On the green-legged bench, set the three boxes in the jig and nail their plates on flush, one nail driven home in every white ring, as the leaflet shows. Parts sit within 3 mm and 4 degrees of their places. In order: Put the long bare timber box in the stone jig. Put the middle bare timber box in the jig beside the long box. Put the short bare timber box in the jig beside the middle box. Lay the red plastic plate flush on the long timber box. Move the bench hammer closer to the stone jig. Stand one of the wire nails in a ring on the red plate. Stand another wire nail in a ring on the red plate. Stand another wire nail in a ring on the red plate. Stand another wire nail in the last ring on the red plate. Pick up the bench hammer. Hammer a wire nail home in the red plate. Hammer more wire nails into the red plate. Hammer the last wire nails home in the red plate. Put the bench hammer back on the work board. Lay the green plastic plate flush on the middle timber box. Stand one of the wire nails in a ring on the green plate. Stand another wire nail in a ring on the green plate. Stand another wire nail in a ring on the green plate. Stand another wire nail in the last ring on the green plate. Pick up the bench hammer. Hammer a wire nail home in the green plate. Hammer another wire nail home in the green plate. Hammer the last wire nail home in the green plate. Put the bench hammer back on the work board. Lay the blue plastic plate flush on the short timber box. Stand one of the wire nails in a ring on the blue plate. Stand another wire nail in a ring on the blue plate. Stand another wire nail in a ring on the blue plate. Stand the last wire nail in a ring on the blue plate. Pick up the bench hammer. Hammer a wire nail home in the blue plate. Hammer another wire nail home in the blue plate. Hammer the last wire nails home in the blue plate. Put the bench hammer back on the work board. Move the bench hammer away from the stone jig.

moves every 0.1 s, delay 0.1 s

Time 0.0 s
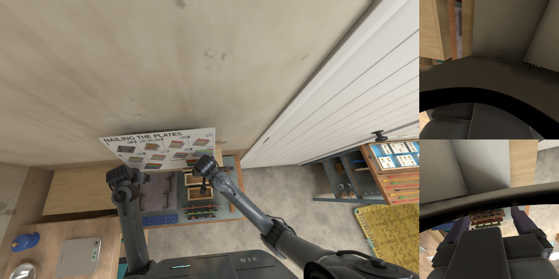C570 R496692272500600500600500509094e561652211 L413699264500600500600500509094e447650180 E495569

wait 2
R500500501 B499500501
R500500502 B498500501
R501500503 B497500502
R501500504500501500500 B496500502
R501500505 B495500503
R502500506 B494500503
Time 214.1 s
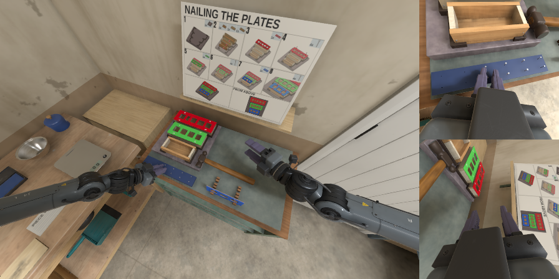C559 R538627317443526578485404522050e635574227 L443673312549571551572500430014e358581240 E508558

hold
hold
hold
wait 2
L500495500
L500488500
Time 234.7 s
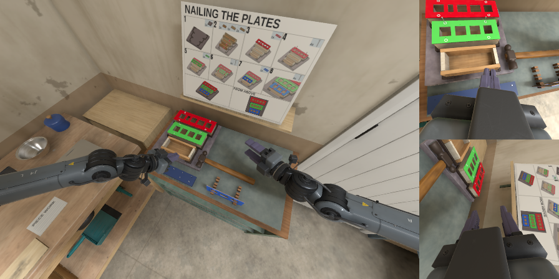C559 R538627317443526578485404522050e635574227 L466652323546571554576500435002e368576259 E508558

L531501540501495499500e536502539
L530502539501495499500
L526504535501496500500
L520507529500497500500
L511508519
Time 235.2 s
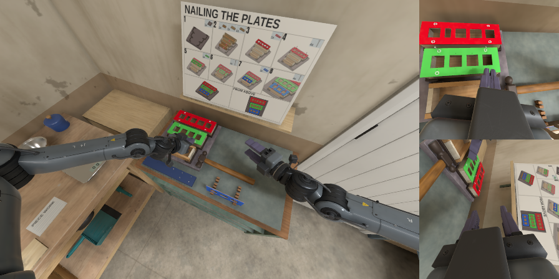C559 R538627317443526578485404522050e635574227 L481654343542570558581500441002e385578276 E508558

L505507511
hold
L500501501
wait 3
L500501499
L500503499
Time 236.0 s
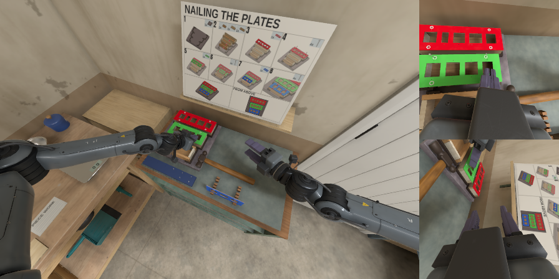C559 R538627317443526578485404522050e635574227 L483656346542570558581500441002e388580278 E508558

L500504499
L500503499
L500503499
L500503499500500501500
L500505498
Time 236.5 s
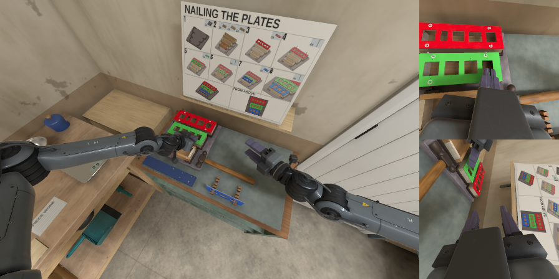C559 R538627317443526578485404522050e635574227 L483657346542570558581500441002e388580278 E508558

L499506498
L499507498
L499508497
L499508497498500501500
L499509497
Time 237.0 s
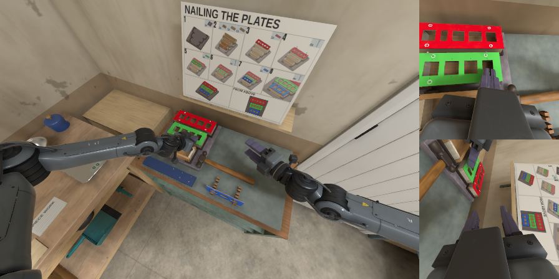C559 R538627317443526578485404522050e635574227 L483658346542569559581500441002e388581277 E508558

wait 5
L499507497
L499505498499500501500
L500504499
L500503499500500500512
L500502499
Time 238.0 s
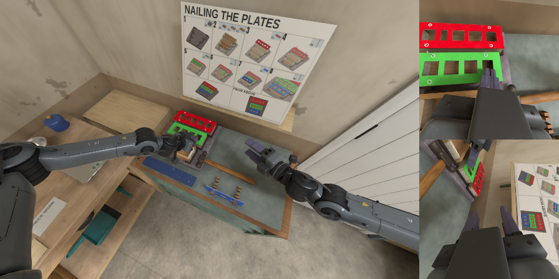C559 R538627317443526578485404522050e635574227 L483658346542570558581500441002e388581278 E508558

hold
hold
hold
hold
hold
